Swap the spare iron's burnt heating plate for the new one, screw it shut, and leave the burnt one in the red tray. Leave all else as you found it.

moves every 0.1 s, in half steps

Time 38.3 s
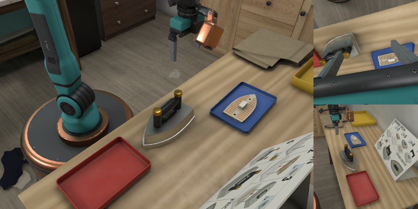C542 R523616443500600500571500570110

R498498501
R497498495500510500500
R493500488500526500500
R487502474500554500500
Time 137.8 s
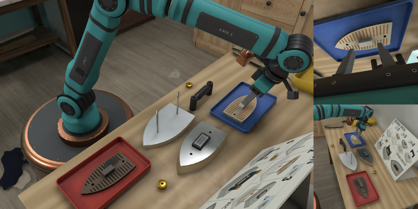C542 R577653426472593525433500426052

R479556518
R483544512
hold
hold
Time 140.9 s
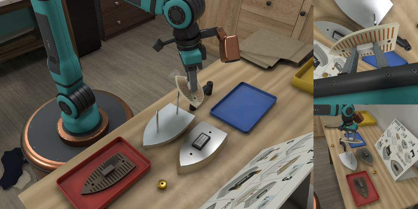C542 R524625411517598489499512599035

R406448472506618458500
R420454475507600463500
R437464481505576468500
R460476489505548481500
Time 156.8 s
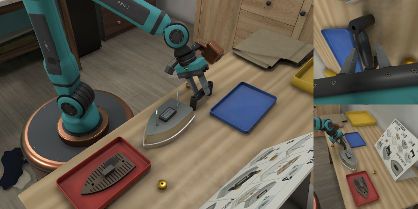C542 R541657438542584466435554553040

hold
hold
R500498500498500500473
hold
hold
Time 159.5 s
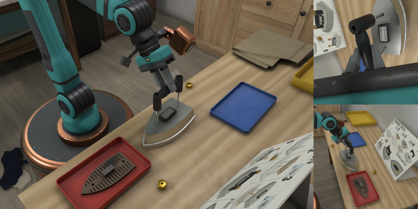C542 R509627406542584465435555553026

hold
hold
R498498501
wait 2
R498500501
R498506500
R500514500
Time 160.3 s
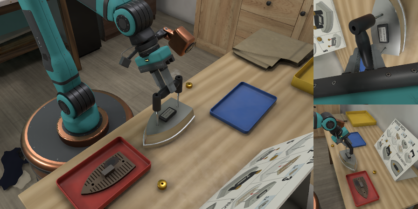C542 R509628406542584465435555553026

R500526502
R500538502
R498554501
R498564501
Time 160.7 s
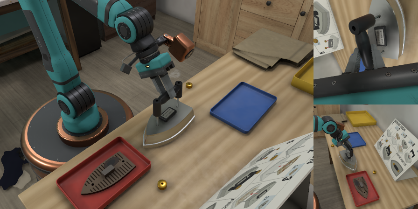C542 R509633406542584465435555553026

R498566501
R498560501
R498548501
R498536501
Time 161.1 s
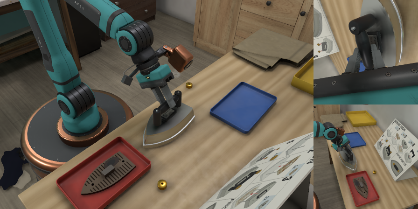C542 R509643406542584465435555553026

hold
hold
hold
hold
R500500502500500500515
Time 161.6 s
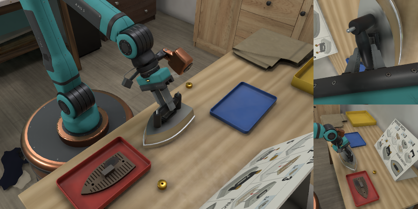C542 R509645406542584465435555553026

hold
hold
hold
R495490503
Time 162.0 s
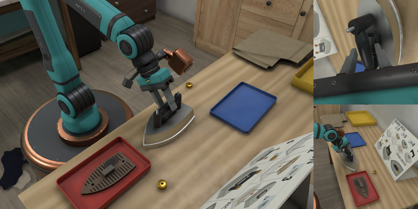C542 R509645406542584466435555553041

R488476509
R477452509501498502500
R470426503503496507500
R472416477505492514500
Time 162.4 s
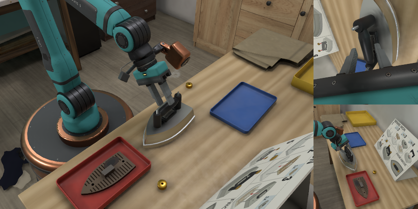C542 R506639407541585467434553553041

R479418440508488520500
R487438405509484525500
R493460379512480529500
R494482369512478529500
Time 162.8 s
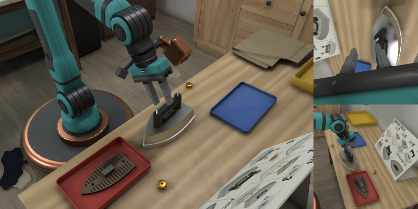C542 R504629393533591474423542549041

R495500363514478530500
R494518365514478530500
R494534367514478530500
R493552373516476530500
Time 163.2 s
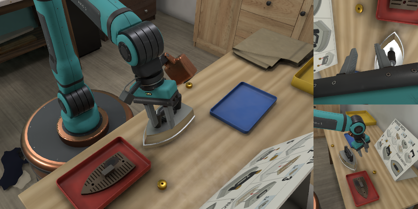C542 R504632373521597484412525541041

R492570383516476530500
R493584396516476528500
R495596408516478526500
R494594427515480524500
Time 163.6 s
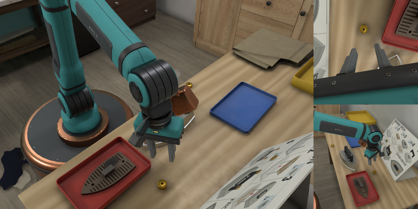C542 R503645357507600495405509531041

R494580445512484519500
R496558464509488512500
R496530481504494507500
hold
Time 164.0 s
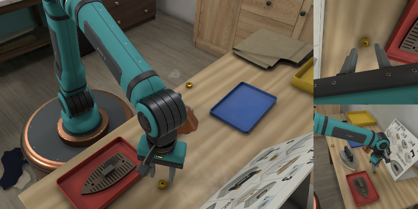C542 R502654350500600500403500525041

hold
hold
R501514502
R502528500
R501544502
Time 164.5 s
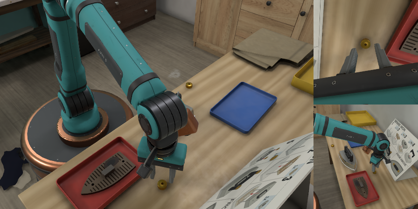C542 R502656350500600500403500525041

R500548502
R500544502
R500534502
R500520502
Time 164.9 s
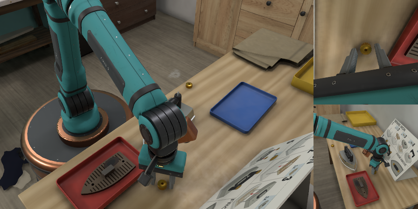C542 R503663350500600500403500525041

hold
hold
hold
R500498502500500500472
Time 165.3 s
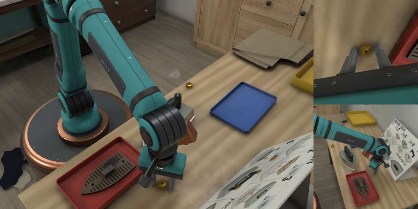C542 R503664350500600500403500525041

hold
hold
hold
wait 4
R500476502
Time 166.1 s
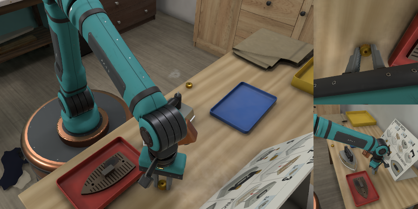C542 R503664350500600500403500525025

R499454506500498500500
R497428520500490500500
R497412540500480500500
R495412565500468500500
